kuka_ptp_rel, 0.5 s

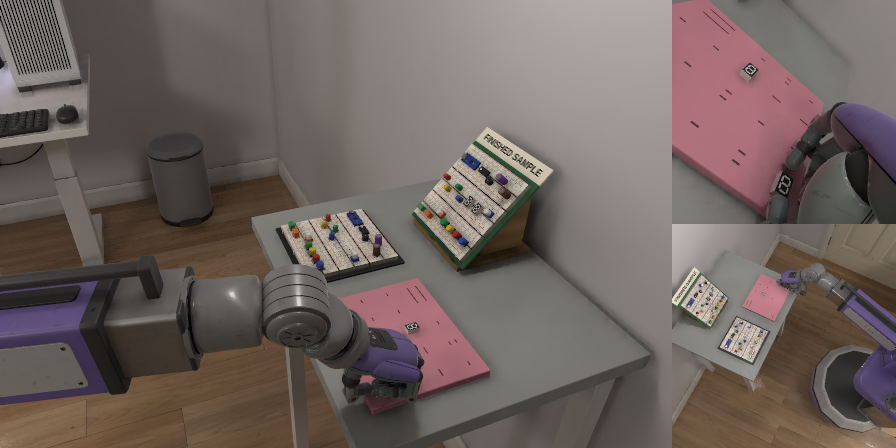R joints -1 94 50 11 -58 -19, 682 60 813, 0 0 -100, 96 30 0, 11, tips 18 27 104, 18 69 105, 6 36 86, -8 32 78, -18 33 70. Torso joints 480. Camera 597 -387 1379, 5 83 -56, 100 -7 -1

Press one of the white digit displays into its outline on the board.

PTP_REL {A1 0.06, A2 -0.06, A3 0.2, A4 0.05, A5 0.05, A6 -0.08}
GRIP(1.2)
SET_thumb({thumb_x 0.1, thumb_y 5.1, thumb_z -0.6})
SET_index({index_x 0.8, index_y -7.8, index_z -1.6})
